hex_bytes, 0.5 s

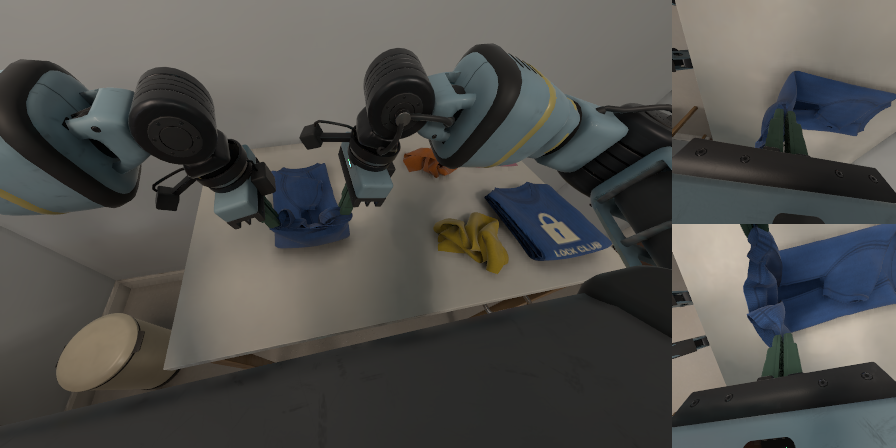R 18 322 272, -24 97 5, -19 -9 98, 3. L -116 324 245, 21 97 12, -21 -7 97, 4. Base. Head -11 54. Camera 1281, 0 81 58, 100 0 0

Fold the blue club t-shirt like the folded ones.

83FAE577579F7E07F4F4F7E9AE776E7A480B800FFF800800800800800
